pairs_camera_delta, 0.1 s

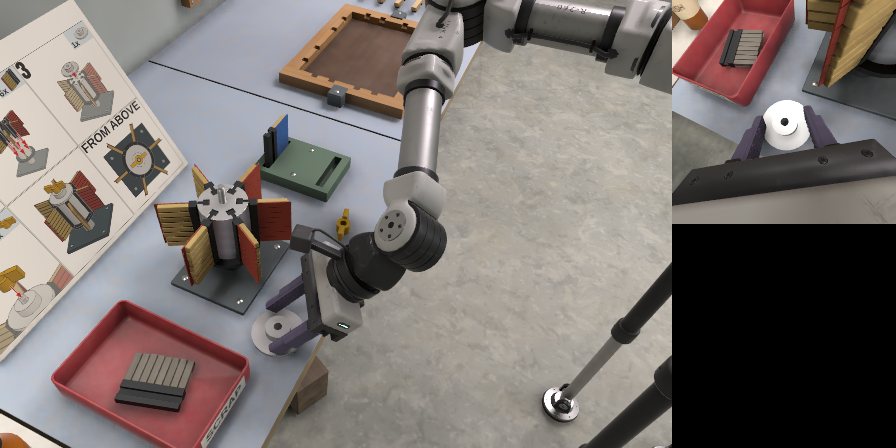R -76 133 725, -72 53 45, -15 -75 65, 54. Camera 654, 4 -67 -74

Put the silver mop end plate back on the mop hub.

position x=+0 y=+0 z=+0 grip=-28
